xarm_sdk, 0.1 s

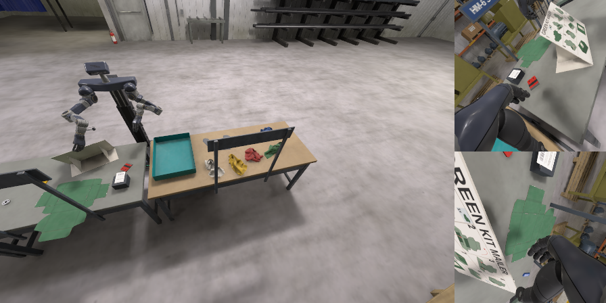R 665 -250 312, -2 -83 -55, 81 31 -50, 62, tips 15 8 124, 21 85 125, 4 86 125, -12 86 122, -28 88 109. L 421 220 245, 7 -5 -100, -82 57 -9, 96, tips 15 12 123, 21 -106 124, 4 -106 125, -13 -107 122, -28 -104 102. Base. Camera 1917 756 1381, -62 22 -75, 27 96 5
right.set_servo_cartesian([664.7, -250.4, 311.6, -137.9, 41.7, 142.2])
right.set_gripper_position(551)
right.move_thumb(14.8, 8.3, 124.2)
right.move_index(21.0, 85.1, 125.0)
right.move_middle(4.1, 86.0, 125.4)
right.move_ring(-12.4, 86.3, 121.7)
right.move_little(-27.5, 88.2, 109.4)
left.set_servo_cartesian([420.6, 219.9, 244.6, -174.9, 0.0, -124.7])
left.set_gripper_position(850)
left.move_thumb(15.0, 12.0, 123.1)
left.move_index(21.1, -105.7, 124.2)
left.move_middle(4.0, -106.2, 125.3)
left.move_ring(-12.6, -106.9, 121.5)
left.move_little(-28.2, -104.4, 102.2)
base.move(0.0, 0.0, 0.0)

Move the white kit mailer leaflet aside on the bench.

right.set_servo_cartesian([660.7, -251.2, 299.9, -137.8, 41.7, 142.3])
right.set_gripper_position(492)
right.move_thumb(14.8, 13.3, 124.2)
right.move_index(21.0, 80.1, 125.0)
right.move_middle(4.1, 81.0, 125.4)
right.move_ring(-12.4, 81.3, 121.7)
right.move_little(-27.5, 84.2, 109.4)
left.set_servo_cartesian([421.5, 220.7, 244.1, -175.0, 0.0, -124.7])
